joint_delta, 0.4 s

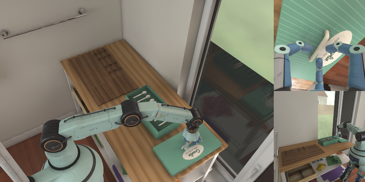R joints 111 75 41 3 65 68, -295 -654 51, -7 0 -100, -100 0 7, 34, tips 0 -26 133, 21 12 133, -21 12 132. Torso joints 281. Base. Camera -729 -33 1274, 58 -35 -73, -52 -85 0

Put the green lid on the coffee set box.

R500502501500496500487t500507500i494496500m507497500 B500500500
